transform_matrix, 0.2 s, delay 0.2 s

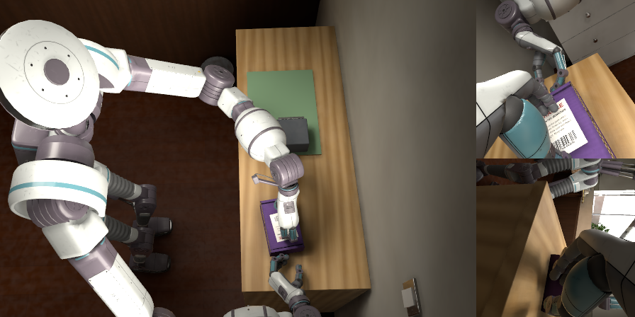R 676 -294 838, 38 72 -58, -88 47 -1, 29, tips 21 33 153, 30 83 155, 6 83 154. L 655 -150 890, -1 10 -100, -18 98 10, 77, tips 22 -10 153, 30 -105 155, 6 -111 155. Base. Camera 537 -596 2393, -2 42 -91, 100 -2 -3
right matrix: -0.269 -0.884 0.383 0.676 -0.518 0.468 0.716 -0.294 -0.812 -0.006 -0.584 0.838; gripper: 0.029; thumb: 0.021 0.033 0.153; index: 0.030 0.083 0.155; middle: 0.006 0.083 0.154
left matrix: -0.984 -0.177 -0.013 0.655 -0.178 0.979 0.096 -0.150 -0.004 0.096 -0.995 0.890; gripper: 0.077; thumb: 0.022 -0.010 0.153; index: 0.030 -0.105 0.155; middle: 0.006 -0.111 0.155
base: 0.000 0.000 0.000

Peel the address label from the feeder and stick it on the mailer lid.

right matrix: -0.270 -0.883 0.383 0.677 -0.518 0.468 0.716 -0.294 -0.812 -0.005 -0.584 0.837; thumb: 0.022 0.033 0.154; index: 0.030 0.082 0.155; middle: 0.006 0.083 0.155
left matrix: -0.984 -0.177 -0.004 0.655 -0.177 0.984 0.008 -0.151 0.003 0.008 -1.000 0.893; gripper: 0.081; thumb: 0.022 -0.008 0.153; index: 0.030 -0.107 0.155; middle: 0.006 -0.113 0.157
